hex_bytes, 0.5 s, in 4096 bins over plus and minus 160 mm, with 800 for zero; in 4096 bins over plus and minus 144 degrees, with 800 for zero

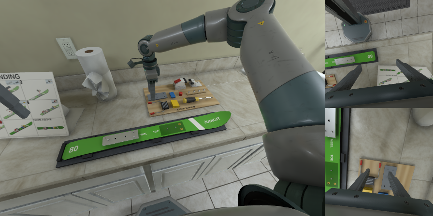R -59 441 532, 0 100 -1, -24 0 97, 68. L -452 251 205, 0 100 0, -97 0 -24, 128. Base. Head -14 46. Camera 525, 0 72 69, 100 0 0

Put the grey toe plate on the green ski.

69C9F48E480080080077D800800800800800800000800800800800800
